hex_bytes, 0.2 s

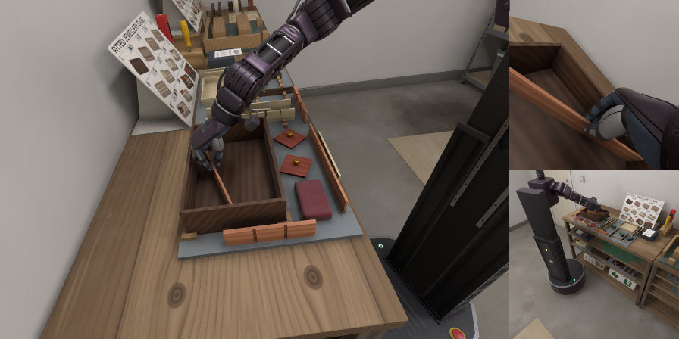R -129 395 455, -1 100 1, -96 0 -28, 2, tips 13 31 105, 21 44 106, 6 47 105, -8 34 52, -18 33 47. Base. Camera 1319, -5 68 73, 100 7 0

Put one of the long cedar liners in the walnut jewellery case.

7FD80180F800800800FFF800800800800800800800800800800800800800800800800800800
